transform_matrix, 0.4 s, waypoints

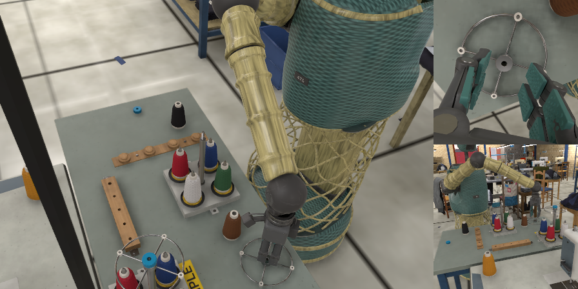R 664 358 67, -1 -1 -100, -83 -56 1, 48. Base. Camera 1147 662 980, -47 -52 -71, -78 62 6
matrix: 0.565 -0.825 -0.012 0.664 -0.825 -0.565 -0.007 0.358 -0.001 0.014 -1.000 0.067; gripper: 0.048
base: 0.000 0.000 0.000

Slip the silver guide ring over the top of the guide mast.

matrix: 0.571 -0.821 -0.002 0.665 -0.821 -0.571 -0.002 0.358 0.000 0.002 -1.000 0.022
